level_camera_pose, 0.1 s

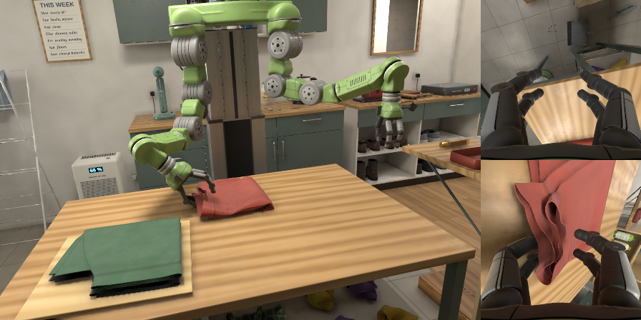R -147 440 993, 67 73 14, 70 -69 21, 43, tips 18 -30 146, 18 29 146, -18 29 147, -18 -30 146. L 520 339 1143, 0 100 0, -5 0 -100, 60, tips 18 38 147, 18 -38 147, -18 -38 147, -18 38 147. Base. Camera 488, -2 31 95, 100 7 0
R463610498567573514570431521043t500500500i500500500m500500500r500500500 L630585536500600500495500400060t500500500i500500500m500500500r500500500 B500500500

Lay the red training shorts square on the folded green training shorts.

R462610498562577513574437522029t500507499i500489498m500488498r500512498 Lt500499500
